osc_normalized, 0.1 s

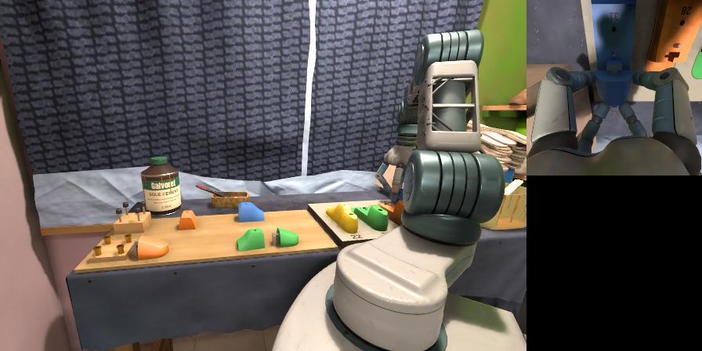R 76 -569 67, 2 -2 -100, 100 -7 2, 56, tips 0 -50 157, 50 0 158, 0 24 151, -25 0 152. Base. Camera 55 339 324, 51 -82 -25, -85 -53 1

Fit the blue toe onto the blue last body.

[-0.001, -0.001, -0.014, -0.011, -0.008, 0.000, 0.50, 0.000, 0.006, 0.000, -0.006, 0.000, -0.003, 0.000, 0.000, 0.000, 0.000, 0.000, 0.000, 0.000, 0.000, 0.000]
